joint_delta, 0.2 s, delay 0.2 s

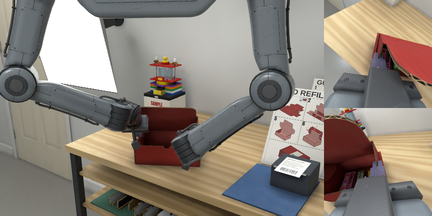R joints -11 13 -69 71 72 2 35, 317 -111 114, 97 -8 -25, -10 -99 -5, 2. L joints -9 25 -67 96 55 -30 24, 329 100 117, 77 -3 -64, -1 -100 3, 2. Torso joints 685. Base. Camera -851 -106 588, 95 10 -30, 9 -100 -2

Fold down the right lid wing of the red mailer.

R498494504492500509502499 L501500503501494494499498 B500500500
